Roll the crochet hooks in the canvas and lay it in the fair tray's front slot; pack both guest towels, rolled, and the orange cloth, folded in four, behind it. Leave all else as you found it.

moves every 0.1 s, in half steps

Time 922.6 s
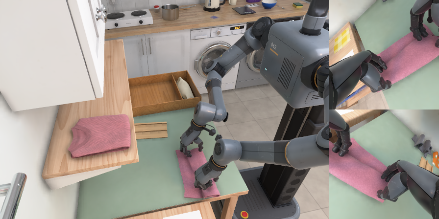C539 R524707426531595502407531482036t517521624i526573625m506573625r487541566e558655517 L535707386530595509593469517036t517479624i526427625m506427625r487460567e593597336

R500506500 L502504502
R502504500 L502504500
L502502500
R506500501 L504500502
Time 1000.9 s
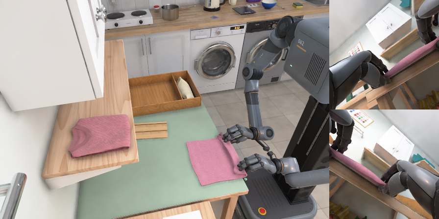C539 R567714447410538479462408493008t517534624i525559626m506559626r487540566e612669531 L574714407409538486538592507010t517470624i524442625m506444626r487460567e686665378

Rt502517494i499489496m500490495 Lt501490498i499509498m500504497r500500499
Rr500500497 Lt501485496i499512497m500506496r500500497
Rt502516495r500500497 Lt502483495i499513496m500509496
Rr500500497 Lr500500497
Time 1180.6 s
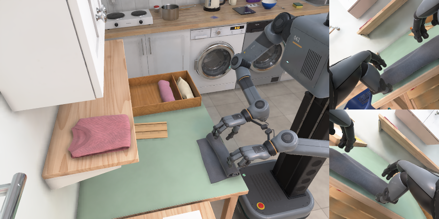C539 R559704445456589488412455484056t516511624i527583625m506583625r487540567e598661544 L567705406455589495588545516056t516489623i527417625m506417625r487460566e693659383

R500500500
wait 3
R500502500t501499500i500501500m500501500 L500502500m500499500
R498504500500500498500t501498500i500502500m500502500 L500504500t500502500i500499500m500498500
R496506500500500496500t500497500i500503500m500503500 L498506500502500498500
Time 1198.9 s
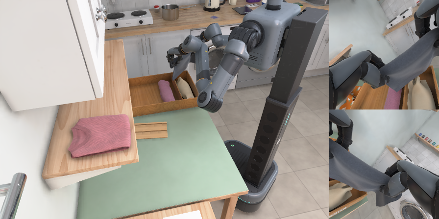C539 R531666591482598511425479563006t516536623i525559624m506558624r486543557e628655620 L504666561486598516575521437010t519465623i525439624m506439623r486457557e544657454

B500500569
B500500573
B500500577
L500500498 B500500578
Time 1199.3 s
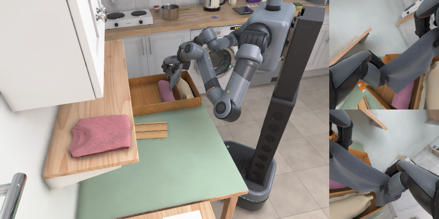C539 R517666568480598507414479546006t516536623i525559624m506558624r486543557e606655617 L498666533483598513586521454010t518465623i525439624m506439623r486457557e560657437

B500500580
B500500578
B500500575
R500500500t501510497 B500500570
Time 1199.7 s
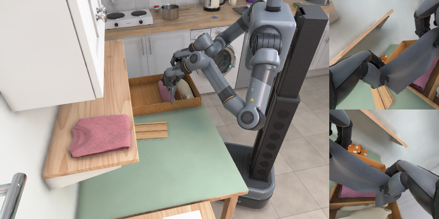C539 R509666541479598502405479524006t517536623i525559624m506558624r486543557e583655609 L499666501480598509595521476010t517465623i525439624m506438623r486457557e581657423

B500500563
R500500502 L500498502 B500500556
B500500548
B500500539
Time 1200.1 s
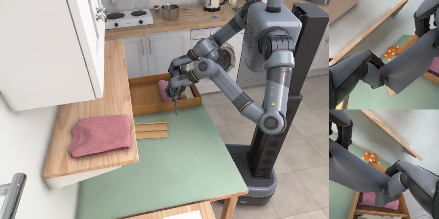C539 R506666520479598499402479507005t517537623i525560624m506558624r486543557e568655600 L504666479479598505597521493010t516465623i525439624m506438623r486457557e599657417

L500500502 B500500528
R500500504 B500500517
L498500504
hold
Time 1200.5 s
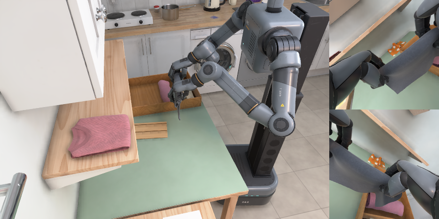C539 R507666513479598497402479501005t517537623i525560624m506558624r486543557e563655597 L506666472479598504598521499010t516465623i525439624m506438623r486457557e605657415

hold
hold
hold
hold
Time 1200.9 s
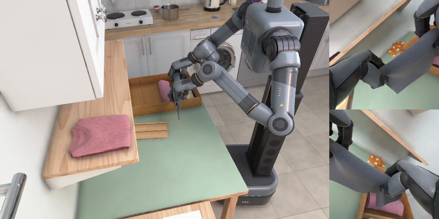C539 R507666513479598497402479501005t517537623i525560624m506558624r486543557e563655597 L506666473479598504598521499010t516465623i525439624m506438623r486457557e604657415

hold
R495498509 L495498509
R488498517500498502500 L490498517500498502500
R481498526 L485498526
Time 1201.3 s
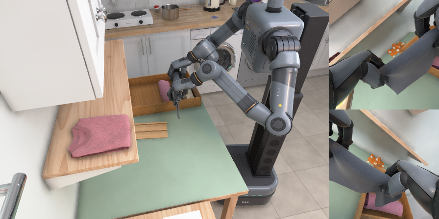C539 R505666515478598497402478501005t517537623i525560624m506558624r486543557e564655598 L505666474478598504598522499010t516465623i525439624m506438623r486457557e602658416

R473496533500496502500 L479496532500498502500
R466494540498496504500 L472494539500496504500
R461496548499496506500 L467496548501494506500
R453496555499494506500 L462496556499494506500
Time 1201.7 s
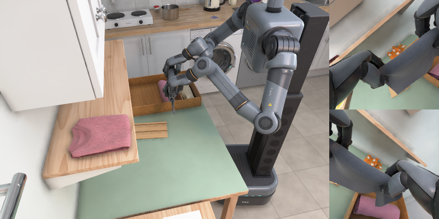C539 R498665523476597496403476498005t518537623i525560624m506558624r486543557e566652606 L499665483475597503597525502010t516465623i525439624m506438623r486457557e593661423

R448494562501494506500e514474553 L458496561499494506500
R446496562501494508500e513472549 L456496559501494506500
R448498558499494508500e514476543 L456498557501494506500
R447500554499494508500 L455498553501494508500
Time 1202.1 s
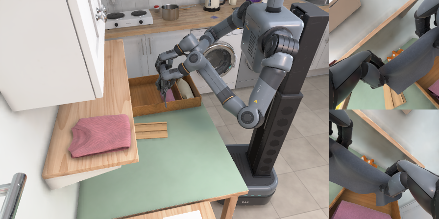C539 R486664536471596495404471494005t518537623i525560624m506558624r486543557e569647616 L489664496471596501596529506010t516465623i525439624m506438623r486457557e580663433

R447498552499494508500 L457498551499494510500
R445500554499494510500 L455502553499494510500
R444502556499494512500 L451502555499494512500
R441506554497494512500 L449504556499496512500
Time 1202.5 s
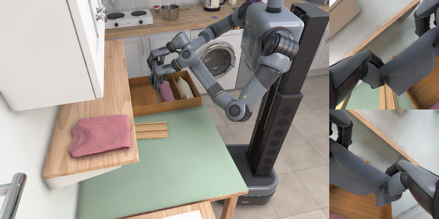C539 R474664548465593493407464489005t518537623i525560624m506558624r486543557e572643622 L479664508464593499593536511010t516464623i525439624m506438624r486457557e571662444

R439506553497494512500 L451506553499496512500e460486542
R443506548499494512500 L453506547499494512500
R448506542499494512500 L454508543499494512500
R455508535497496510500 L461510534499494512500
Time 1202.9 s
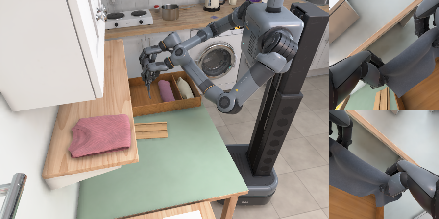C539 R461666558457590490411456486005t518537622i525560624m506558624r486543557e572642624 L468666519456590496589544514009t516464622i525439624m506437624r486457557e563659454

R463510528497496510500 L468510525499496512500
R471512515499496510500 L473510513499496510500
R478514504499496510500 L480514504499498508500
R482518498499498508500 L484518500499498508500
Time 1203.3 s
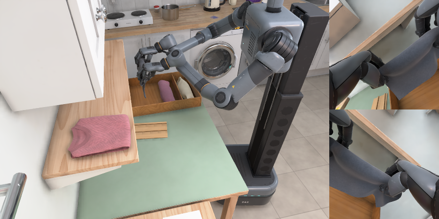C539 R454668562451586487415450484005t518538622i525560624m506558624r486543557e572644622 L461668522450586494585550516009t516464622i525439624m506437624r486457557e560658458

R486524497499500506500e500518482 L486524497501500506500
R488528499499500506500e502522480 L488530497501500506500
R490532499499500506500e505528475 L490534497499500506500
R492534499499500506500e507528475 L492534499499500506500
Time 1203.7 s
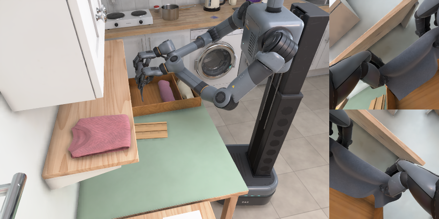C539 R450674562448584486417446484005t518538622i525560624m506558624r486543557e573649618 L458674522446584493583554515009t516464622i525439624m506437624r486457557e560658458

R494532499 L494530499
R496526500500500504500 L496526498500500504500
R498520500 L498522498
R500518500498500502500 L500516500500500502500
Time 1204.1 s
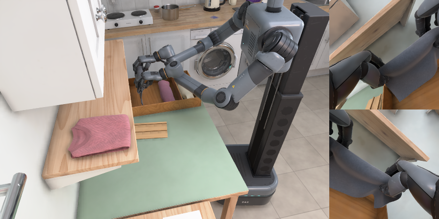C539 R449680562445583486419444484005t518538622i525560624m506558624r486543557e574653614 L457681522444582493581557515009t516464622i525439624m506437624r486457557e561659459

R502512500498500502500 L500510500500500502500
R502506500 L500506500
hold
hold
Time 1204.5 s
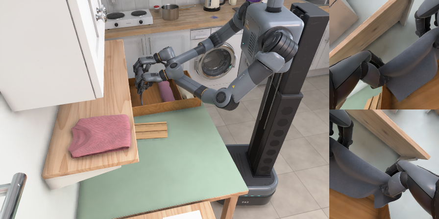C539 R449682561445582485419443484005t518538622i525560624m506558624r486543557e575655612 L457682522443582493581557515009t516464622i525439624m506437624r486457557e561659459

hold
hold
hold
hold
hold
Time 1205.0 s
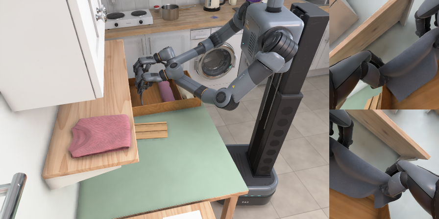C539 R449682561445582485419443484005t518538622i525560624m506558624r486543557e575655612 L457682522443582493581557515009t516464622i525439624m506437624r486457557e561659459

hold
R500500500
R500502500 L502504498
R500506498 L502508498
R500510500 L500510500
R500512500 L500510500
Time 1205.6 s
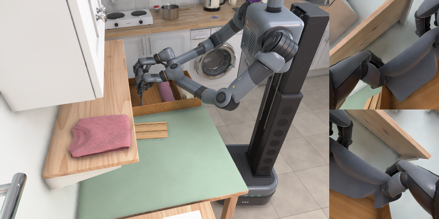C539 R449683561445582486419443485005t518538622i525560624m506558624r486543557e575656611 L457684522443582493581557515009t516464622i525439624m506437624r486457557e562659459

R502512500 L500510500
R502510500500500502500 L502512500
R502510500 L502510500
R500510500 L502510500
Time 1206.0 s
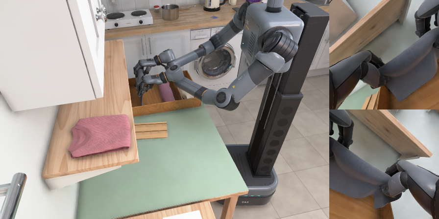C539 R449686561444582486420442484005t518538622i525560624m506558624r486543557e577658609 L457686522443582493581557515009t516464622i525439624m506437624r486457557e562659459

R500510500 L502512500500500502500
R500512500 L500512500
R502512500 L500510500
R504510502 L502508500
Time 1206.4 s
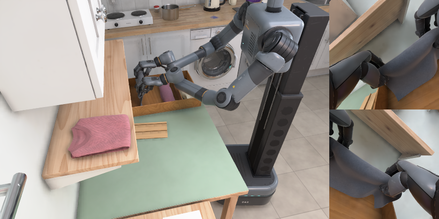C539 R449688561444582486420442484005t518538622i525560624m506558624r486543557e577659608 L457688522443582493580558515009t516464622i525439624m506437624r486457557e562660460

R504510502500502500500 L506510499
R504510502 L506510501
R506508501 L506510501
R508508501 L506508501e498500496
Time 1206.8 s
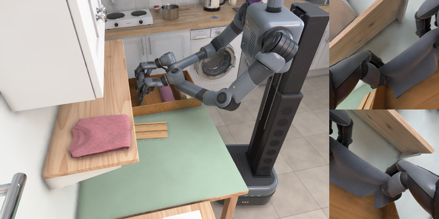C539 R450691562444582486420442485005t518538622i525560624m506558624r486543557e579660606 L458691522443582493580558515009t516464622i525439624m506437624r486457557e563660460

R508508501 L508506501
R508506501 L508504501
R510504501 L510506501
R510506501 L510506501
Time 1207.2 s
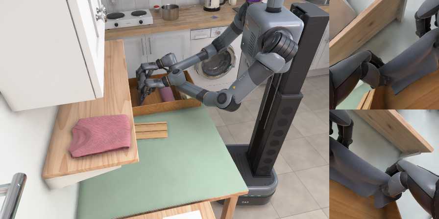C539 R452692562444582486420442485005t518538622i525560624m506558624r486543557e581662606 L460692522443582493580558515009t516464622i525439624m506437624r486457557e563661459

R508508501 L508506501
R508508501 L508508501
R508508503 L508508501
R508506501 L508508501500498498500
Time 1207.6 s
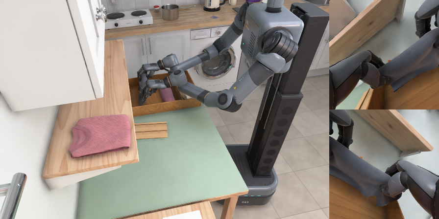C539 R454694562444582486420442485005t518538622i525560624m506558624r486543557e583663606 L462694523443582493580558515009t516464622i525439624m506437624r486457557e565661459

R508506501502500498500 L508508501
R506508501 L508508501500500498500
R506508501500500498500 L506508501
R508508501 L506508501
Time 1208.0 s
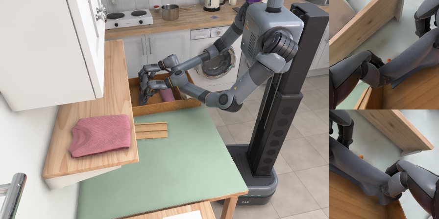C539 R456696563445583487419444485005t518538622i525560624m506558624r486543557e584663606 L463696523444582492581556515009t516464622i525439624m506437624r486457557e565662459

R508508501500500498500 L508508501502500498500
R508508501 L508506501
R508506503502498498500 L508506501500500498500
R506504501502498496500 L508506501500500496500
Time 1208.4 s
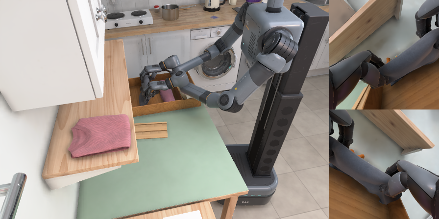C539 R457697563446583487418445484005t518538622i525560624m506558624r486543557e585663607 L465697523445583493582555516009t516464622i525439624m506437624r486457557e566663459

R506504501501500494500 L510506501501500494500
R508506501501500494500 L510506501501500494500
R510504501501500494500 L508504501501500494500
R510502501501500492500 L508502501501500492500
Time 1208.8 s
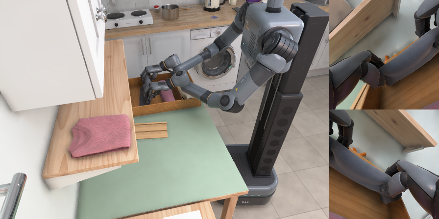C539 R459699563450586487416449484005t518538622i525560624m506558624r486543557e584661611 L467699524449586494584551516009t516464622i525439624m506437624r486457557e567663459

R508502503501500492500e489478525 L510502503503500492500
R508504503501500492500 L510504503503500492500
R508504503501500492500 L508504501501500492500
R510502501503500492500 L508504501501500492500
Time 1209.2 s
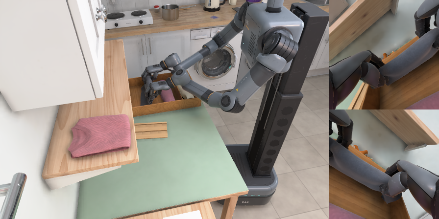C539 R461700564456589488413454484005t518538622i525560624m506558624r486543557e582657615 L469700524455589495588545516010t516464622i525439624m506437624r486457557e568664459

R510502501503500492500 L510502501501500492500
R510502501501500490500 L510502501501498492500
R508502501501500490500 L510502501503498490500
R508504503503500490500 L508504501503500490500
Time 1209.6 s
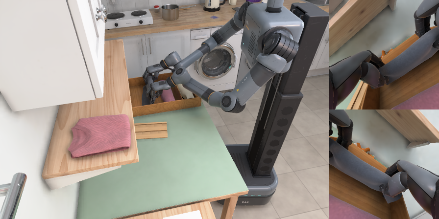C539 R464701564462592490409461483005t518537623i525560624m506558624r486543557e580653618 L472701525461592496590539518010t516464623i525439624m506438624r486457557e569664460

R508502501503500488500 L508504501501500488500e496498498
R508502501503500488500 L508502501503500486500e489492495
R508504501503500486500 L508502501503500486500e485490492
R508504501502498484500 L508504501503500486500e487492493
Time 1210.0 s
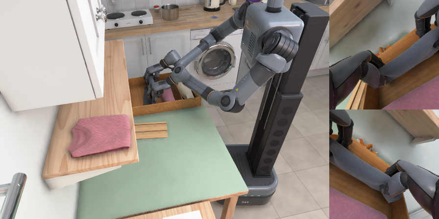C539 R466702565471595492406470482005t518537623i525560624m506558624r486543557e577649621 L474702525470595498594530518010t516465623i525439624m506438623r486457557e567663459

R506504501502500484500 L508504501503500486500e492494499
R506502503504500483500 L506504501504500483500e490492497
R508504501504500483500 L508504501504500481500e483488494
R508504501504500483500 L508504501502500482500e483488496
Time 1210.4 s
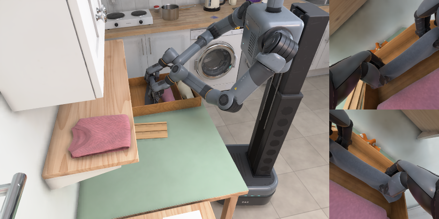C539 R468703565483598494403483482005t518537623i525560624m506558624r486543557e573643623 L476703525482598500597517519010t516465623i525440624m506438623r486457557e565661458

R506504501504500481500 L506504501504500481500e488492501
R506502499504500479500 L506506501504500479500
R506504499504500477500 L506504501504500479500
R504504502504500477500 L504504502504500479500e482484502
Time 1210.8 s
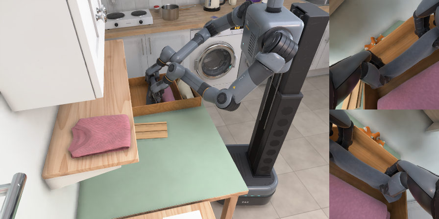C539 R470704565498600497402498482005t518537623i525560624m506557624r486543557e568639623 L478704526497600503598502519010t516465623i525440624m506438623r486457557e563660460

R502504502504500477500 L504504502506500477500e474478497
R502504500504500477500 L502504498506500477500
R502506500504500477500 L502504498503500476500
R502504500506500477500 L502504502504500477500e477480506
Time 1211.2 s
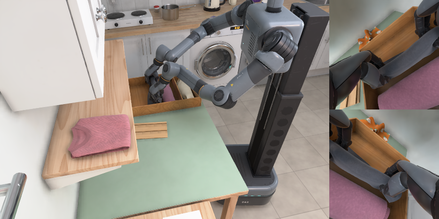C539 R471705566516599499403515482005t518537623i525559624m506557623r486543557e562636620 L479705526514599506597485519010t516465623i525440624m506438623r486457557e558656460

R502502500506500477500t501510497 L502504502504500477500e472474499
R500502498504500479500e472484481 L500504498504500479500
R500502500502500484500i500495499 L500502500504500483500
R500502500503500486500 L502502500503500486500
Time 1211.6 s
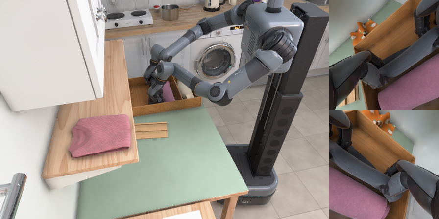C539 R472706566530595502406530482005t518537623i525559624m506557623r486543557e556633616 L479706526529595509594470518009t516465623i525440624m506439623r486457557e554653461

R500502500503500488500 L500500500503500488500
R500500500501500492500i500495499 L500500500501500492500
R500500500502500496500t501511496 L500500500501500494500
R500500498502500498500i500495498 L500500500
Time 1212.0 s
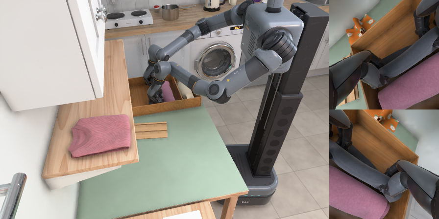C539 R472706566537593504409537483005t517536623i525559624m506557623r486543557e553632613 L480706526536593510591463518009t517465623i525440624m506439623r486457557e553651463

R500500500i500495498m500496498 L500500500500500500500
hold
Rm500496499
hold
R502500500 L502500500
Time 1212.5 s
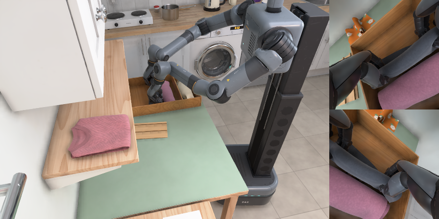C539 R472706566537593504409537483005t517536623i525559624m506557623r486543557e553632612 L480706526536593510591463518009t517465623i525440624m506439623r486457557e553651463

R506500501 L504500500
R508500501 L508500499
R510502501 L510502501
R510502501 L510502501
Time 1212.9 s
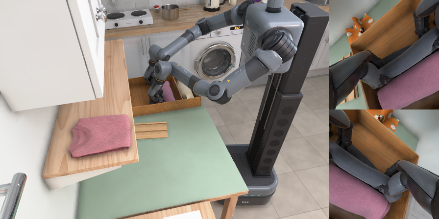C539 R473707566537593504409537483005t517536623i525559624m506557623r486543557e554633614 L481707526535593510591463518009t517465623i525440624m506439623r486457557e553652463

R510502501 L512502501
R512502503498500498500 L512502501
R512500503 L510502503
R510500503 L510502503500500498500
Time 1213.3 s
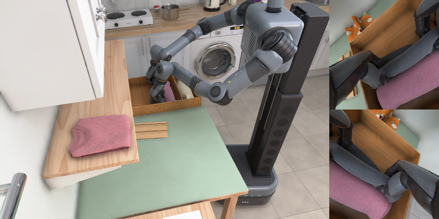C539 R476707566538593503409538483005t517536623i525559624m506557623r486543557e556633616 L483707527536593510591463518009t517465623i525440624m506439623r486457557e554653462

R510502503 L512500503
R512502501500500498500 L512500501502500496500
R512500501502500496500 L512500501
R510500503 L510500501
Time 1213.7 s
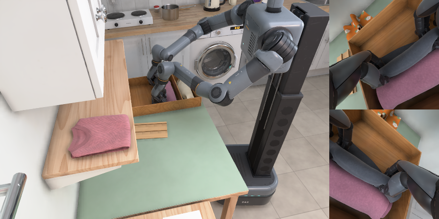C539 R478707567539592504409539483005t517536623i525559624m506557623r486543557e557633617 L486707527537592511591461517009t517465623i525440624m506439623r486457557e555654461

R510500503 L510500501500500498500
R508500501500498498500 L508500501500500496500
R506500501 L506500501
R504500502500500498500 L504500502
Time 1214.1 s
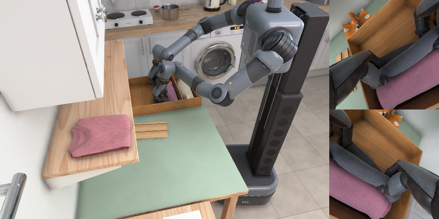C539 R480707567540592504410540482005t517536623i525559624m506557623r486543557e557633618 L488707527539592511590460517009t517465623i525440624m506439623r486457557e556655461

hold
R502498500 L502500500
L502500500
hold
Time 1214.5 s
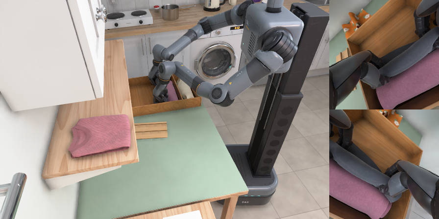C539 R481707567540591504410540482005t517536623i525559624m506557623r486543557e558633618 L488707528539592511590460517009t517465623i525440624m506439623r486457557e556655461

hold
R502500500 L502500500502500498500
R504500500502500498500 L504500500
R506500501 L506500499
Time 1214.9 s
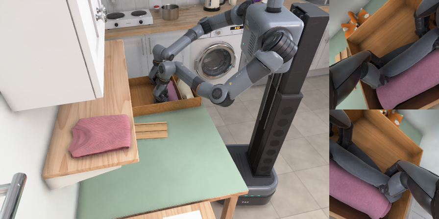C539 R481707567541591504410541483005t517536623i525559624m506557623r486543557e558633618 L489707528540591511590459517009t517465623i525440624m506439623r486457557e556655461

R506500499502500498500 L508500501500500498500
R508502501502500496500 L508502501502500496500
R508500501500500496500 L508500501502500496500
R506500501500500496500 L506500501500500496500
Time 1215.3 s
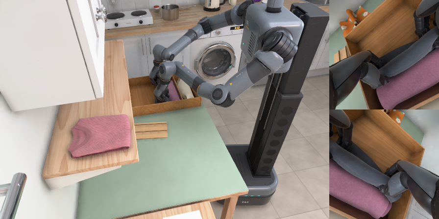C539 R483707568543590505411543483005t517536623i525558624m506557623r486543557e558633618 L490707528542590512589457517009t517465623i525440624m506439623r486457557e557655461

R504500500 L504500502
R504500500 L504500500
L502500500
hold
hold
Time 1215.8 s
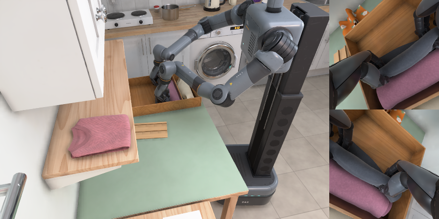C539 R483707568544590505412544483005t517536623i525558624m506557623r486543557e558633618 L491708528542590512588456517009t517465623i525440624m506439623r486457557e557655461

hold
R498500500
R498498500500500502500 L500498500
R498498500 L498498498500500502500
R498498500500500502500t500508497i500497499m500498499r500499502 L498498498
